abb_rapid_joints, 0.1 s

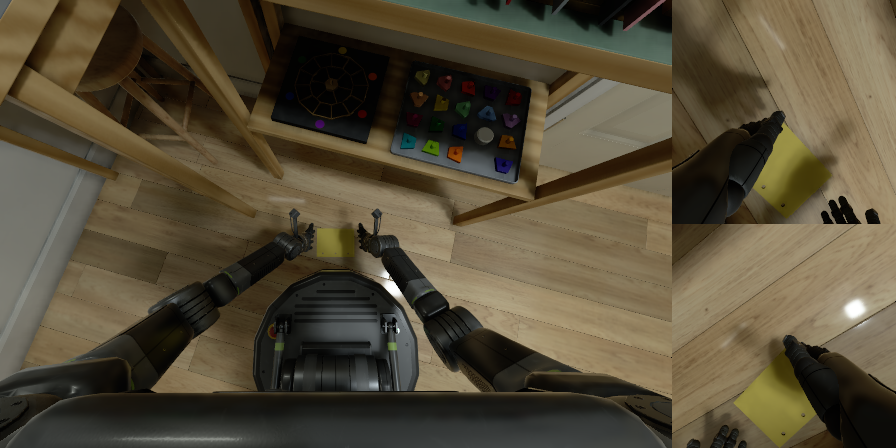R joints 25 5 -27 55 33 -33 87, 388 -34 115, 7 86 -51, 21 -51 -84, 28, tips 55 104 74, 26 141 101, 4 153 102, -17 145 97, -40 122 85. L joints 36 16 -60 56 40 -23 114, 387 31 119, 6 -87 -49, -21 -49 85, 28, tips 56 -104 74, 26 -141 100, 4 -154 102, -18 -145 97, -40 -122 85. Torso joints 14. Base. Head 0 52. Camera 298 0 989, 16 0 -99, 0 -100 0
T_ROB_R: MoveAbsJ [25.4,4.6,-27.1,54.7,32.6,-32.8,87.5], vmax, fine, tool0;
T_ROB_R: g_MoveTo 28.3;
T_ROB_R: Set_thumb [55.3,103.7,74.5];
T_ROB_R: Set_index [26.4,140.5,100.7];
T_ROB_R: Set_middle [3.9,153.4,102.1];
T_ROB_R: Set_ring [-17.5,145.1,97.3];
T_ROB_R: Set_little [-39.8,122.4,85.3];
T_ROB_L: MoveAbsJ [35.9,16.0,-60.1,55.6,40.0,-23.5,113.9], vmax, fine, tool0;
T_ROB_L: g_MoveTo 28.5;
T_ROB_L: Set_thumb [55.6,-103.8,74.4];
T_ROB_L: Set_index [26.3,-140.9,100.3];
T_ROB_L: Set_middle [4.1,-153.6,102.0];
T_ROB_L: Set_ring [-17.8,-144.8,97.1];
T_ROB_L: Set_little [-39.9,-122.5,84.7];
Set_torso [14.4];
Set_base [0.0,0.0,0.0];
Set_head [-0.1,51.5];

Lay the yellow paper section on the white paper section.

T_ROB_R: MoveAbsJ [26.6,4.2,-26.4,54.5,32.7,-38.4,89.9], vmax, fine, tool0;
T_ROB_R: g_MoveTo 27.9;
T_ROB_R: Set_index [27.2,143.0,97.3];
T_ROB_R: Set_middle [4.0,153.4,102.0];
T_ROB_R: Set_ring [-18.2,145.0,97.3];
T_ROB_L: MoveAbsJ [37.6,15.7,-60.9,54.7,45.7,-27.8,112.8], vmax, fine, tool0;
T_ROB_L: g_MoveTo 28.8;
T_ROB_L: Set_thumb [55.6,-103.9,74.4];
T_ROB_L: Set_index [26.7,-144.1,95.8];
T_ROB_L: Set_middle [4.2,-153.0,101.5];
T_ROB_L: Set_ring [-17.9,-144.9,96.9];
Set_base [-0.1,0.0,0.0];
